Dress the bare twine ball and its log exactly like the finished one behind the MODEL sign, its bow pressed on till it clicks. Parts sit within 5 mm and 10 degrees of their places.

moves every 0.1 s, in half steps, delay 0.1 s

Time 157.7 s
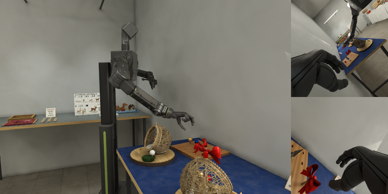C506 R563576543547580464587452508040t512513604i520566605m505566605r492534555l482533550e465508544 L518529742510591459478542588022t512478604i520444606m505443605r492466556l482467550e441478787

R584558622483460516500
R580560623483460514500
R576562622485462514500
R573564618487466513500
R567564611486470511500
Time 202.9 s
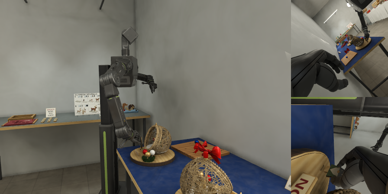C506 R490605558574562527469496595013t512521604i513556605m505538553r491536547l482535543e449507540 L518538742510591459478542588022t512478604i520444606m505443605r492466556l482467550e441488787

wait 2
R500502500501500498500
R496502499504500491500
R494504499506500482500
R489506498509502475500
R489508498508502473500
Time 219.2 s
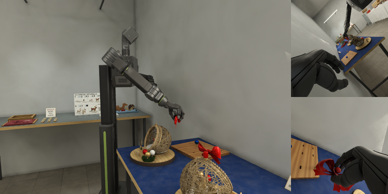C506 R540560528524597498596475489016t513524605i520553605m505553605r492535552l482533547e449476536 L518538742510591459478542588022t512478604i520444606m505443605r492466556l482467550e441487787

R436492525500474500500
R441492528500472498500
R429490537501466496500
R409488548501460494500e396532539
R402492554501458494500e398528547
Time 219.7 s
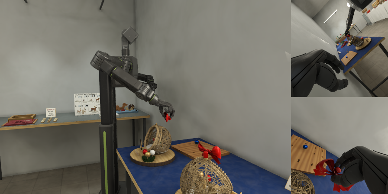C506 R527558533525597502596474508016t513524605i520553605m505553605r492535552l482533547e431481541 L518538742510591459478542588022t512478604i520444606m505443605r492466556l482467550e441487787

R410498552501462494500e416522543
R434502540501470496500e442520532
R458508524e462518523
R478508513500490500500t499503499i500499500m500499500e484510510
R491506504
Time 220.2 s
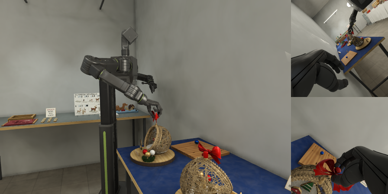C506 R512558541528596508592471527016t513524605i520553605m505553605r492535552l482533547e419485547 L517538742510591459478542588022t512478604i520444606m505443605r492466556l482467550e441487787

hold
hold
hold
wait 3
R502500501
hold
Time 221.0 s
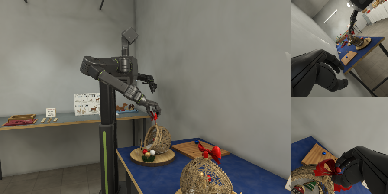C506 R512559541527596508592472529016t512525604i520553605m505554605r492535552l482533547e419485547 L518538742510591459478542588022t512478604i520444606m505443605r492466556l482467550e441488787

hold
hold
R500506500500500502500
R498514499
R498524499501502504500
R498528499501502506500
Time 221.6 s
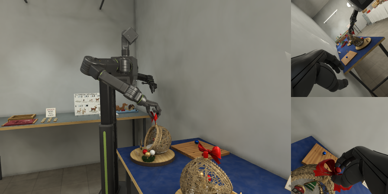C506 R512560541527596508592472528016t512525604i520553605m505554605r492535552l482533547e420486546 L518538742510591459478542588022t512478604i520444606m505443605r492466556l482467550e441488787

R498526500
R498520500501502504500
R500514500
R500510500t501503499
R500508500
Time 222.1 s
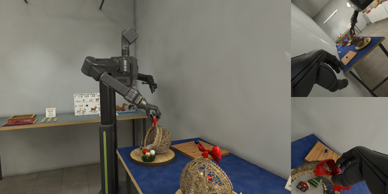C506 R511564541524597509593474527016t512525604i520553605m505554605r492535552l482533547e422486545 L518538742510591459478542588022t512478604i520444606m505443605r492466556l482467550e441488787

R500506502
R502506501
R505504503499500504500
R506500501496500511500
R509500502494500518500
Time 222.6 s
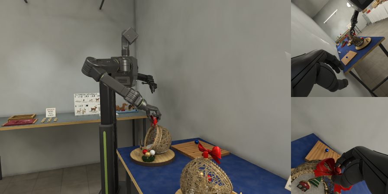C506 R512565541524597508593475527016t513525604i520553605m505554605r492535552l482533547e422487545 L518538742510591459478542588022t512478604i520444606m505443605r492466556l482467550e441488787

R511500504491500525500
R513500503491500531500
R511500504491500531500
R510502506492500527500
R508504506494500518500
